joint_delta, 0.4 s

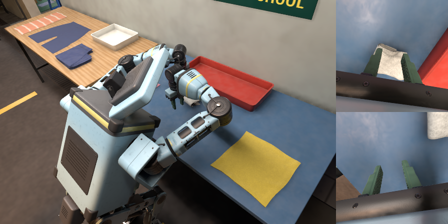R joints 142 23 -87 107 106 -94 5, 451 -53 108, 1 0 -100, 98 -18 1, 40. L joints 134 12 -81 69 -87 103 -25, 603 55 107, 0 0 -100, 99 13 0, 40. Torso joints 260. Base. Camera -167 -715 945, 45 56 -70, 70 -71 -11

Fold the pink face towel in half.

R504341497395501518604500 L522668465682553484429500 T499 B500500500
